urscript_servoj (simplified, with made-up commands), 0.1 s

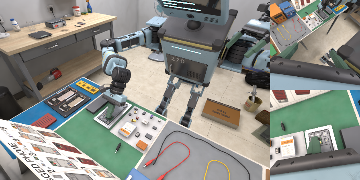R joints 112 34 -86 92 -124 75 63, 659 -171 892, 53 -1 -85, -2 -100 0, 0. L joints 128 67 -22 141 129 -100 -144, 260 234 1189, 47 -42 -77, -76 -64 -11, 110. Torso joints 373. Base. Camera 984 209 1452, -63 -44 -64, -57 82 0
right: servoj([1.9603, 0.5927, -1.4995, 1.6094, -2.1664, 1.3012, 1.0937])
right: rq_move(255)
left: servoj([2.2333, 1.1771, -0.3762, 2.4590, 2.2591, -1.7499, -2.5058])
left: rq_move(0)
set_torso([0.373])
set_base([0.000, 0.000, 0.0000])

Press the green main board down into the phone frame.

right: servoj([1.9488, 0.5914, -1.5038, 1.6058, -2.1769, 1.2913, 1.0971])
